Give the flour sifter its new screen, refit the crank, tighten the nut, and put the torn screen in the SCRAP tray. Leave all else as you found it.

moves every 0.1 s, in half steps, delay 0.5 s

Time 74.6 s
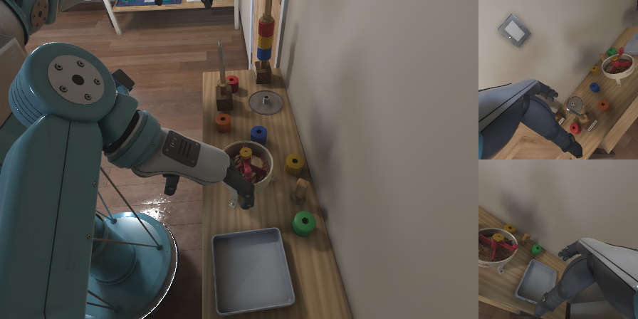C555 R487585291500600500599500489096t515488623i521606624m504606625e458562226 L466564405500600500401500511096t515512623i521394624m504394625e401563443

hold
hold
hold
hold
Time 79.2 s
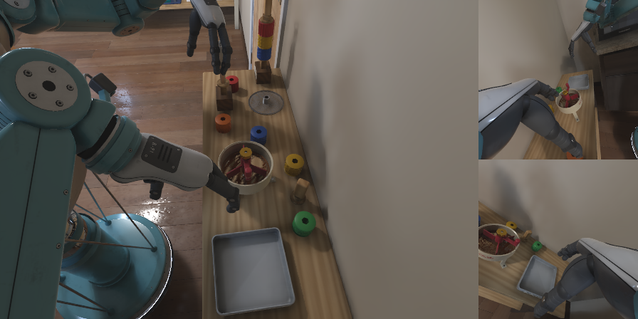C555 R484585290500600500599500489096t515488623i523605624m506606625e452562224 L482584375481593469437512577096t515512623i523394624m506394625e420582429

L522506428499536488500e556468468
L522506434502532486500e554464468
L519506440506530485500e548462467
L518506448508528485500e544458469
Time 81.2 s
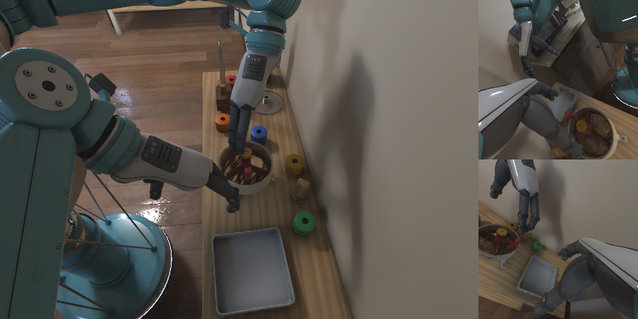C555 R484585290500600500599500489096t515488623i523605624m506606625e452562224 L504590332499600500527501596096t515512623i523394624m506394625e462551401

R498500498t500502501i500494501m500497500 L500502500500502500500t500498501i500506501m500503500
R491500491t500508501i500489501m500492500e498488486 L500506500500508500500t500492501i500511501m500508500
R480500480t500512501i501486500m500488500e493476471 L500514500500518500500t500488501i500514500m500512500
R470500466t500513501i501488500m500488500e489466456 L498526500500534500500t500487501i501512500m500512500
R462500460i500488500m500488500e484462448 L498536500500548500500i501512500m500512500
R468500464i500487500m501488500e485468456 L500542500500558500500i500513500m500512500
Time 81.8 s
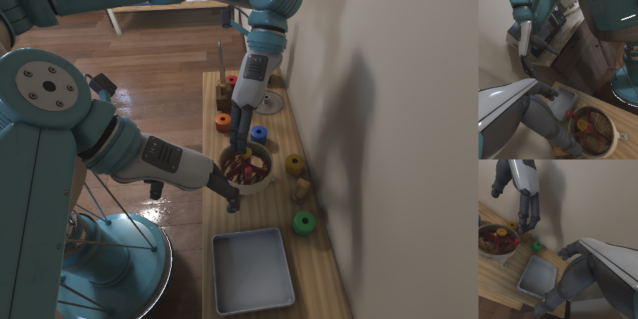C555 R484585290500600500599500489096t515488623i523605624m506606625e452562224 L505590332500600500528500596096t515512623i523395624m506394625e462550400

R477500475t500503498i500488500m501488500e487478470 L500544500500560498500t500497498i500512500m500512500
R487500487t500508499i500495500m500488500 L500546500502552498500t500492499i500511500m500512500
Rt500510500i500495500m500490500 L500542500502542500500t500490500i500505500m500512500
Rt500511500m500495500 L500540500502528500500t500489500i500504500m500505500
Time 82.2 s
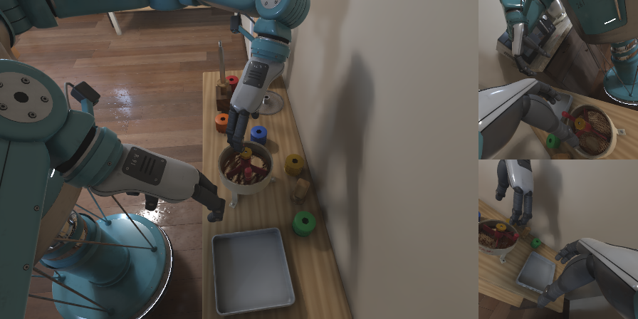C555 R479585285501600500599499489073t515502627i524588625m506592625e451558219 L504594332500600500545500589073t515498627i524412625m506408625e463552397

Rt500502500i500499500m500499500 L500538498500518500500t500489500m500504500
Rt500511498i499493499m500493498 L500534500t500497500i500503500
Rt500501500i500499500m500499500 L500530500500504498500t501483497i499510498m500511497
Rt500504500 L500518500t500497500i500499500m501501500
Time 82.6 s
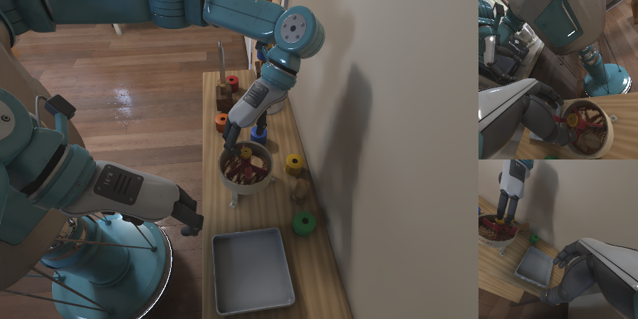C555 R475585280501600500599500489052t515509624i524576625m506577625e448553212 L505603332500600500576500565051t515491624i524427625m506423625e467555385

Rt501512498i500496499m500496499 L500506500t500489498i499503499m500504499
Rt502528493i499487497m499487496 Lt499504501i500495501m500495501
Rt500502500i499500500m499500500
Rt499489503i500507502m500507502
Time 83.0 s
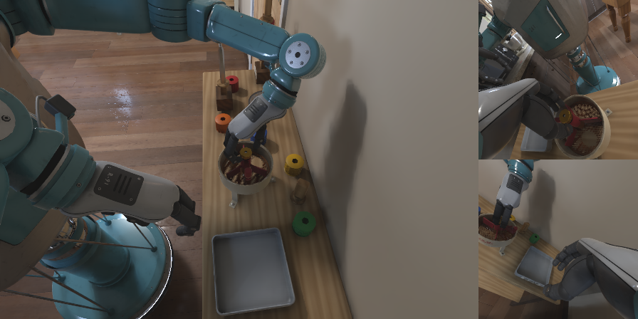C555 R475585280500600500599500489036t515519624i523570625m507570624e448553211 L504610332500600500583500556036t515481624i524431625m506429625e468558379

Ri501509502
hold
Rt500498500
Lt500496500i500503500m500502500
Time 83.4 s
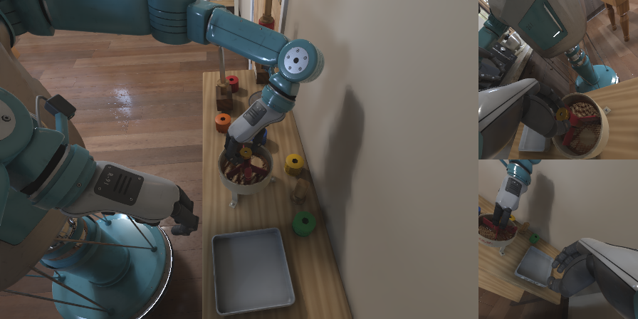C555 R475585280500600500599500489011t516536621i523563623m506563623e448553211 L505612332500600500583500555028t515475624i523432625m506431625e468559379

Lt500494500i500505500m500508500
L500500500500498502500i500505500m500509500
Lt500495500i500505500m500504500
L500500500500498500500t500499500i500501500m500499500
L500500500500494500500t501489497i500505498m500504498
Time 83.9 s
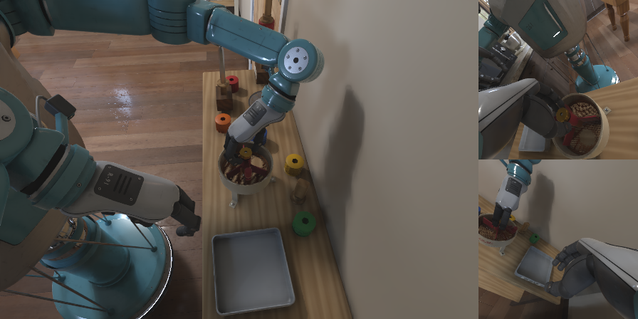C555 R475585280500600500599500489036t515521625i524572626m506572625e448553211 L504612332500600500583500555033t515477624i523430625m506429625e468559379

L500500500500486500500t502479493i499509497m500509496
L500500500500464500500t502485496i499507498m500506498
L498500500500438500500t503483495i499508498m500506498e482504572
L498500500500410500500t504480493i498509497m499508497
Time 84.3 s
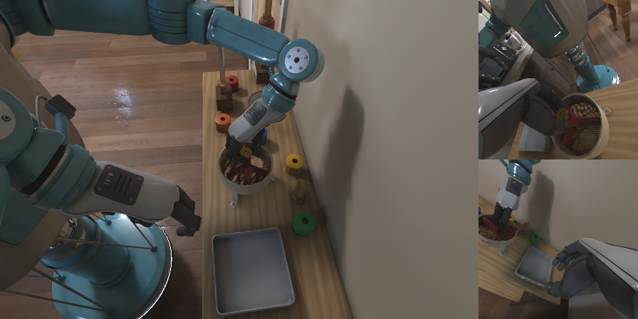C555 R475585280500600500599500489036t515522624i524572626m506572625e448553212 L505612332500600500583500556022t515473625i524435626m506436625e468559379

L500500500500390500500t507477492i498510497m499510496
L500498500498386500500t510474490i498511496m499512495e450494601
L498498500496392500500t513472489i497514495m500512494
L498498500498400500500t515471488i497515495m500513494
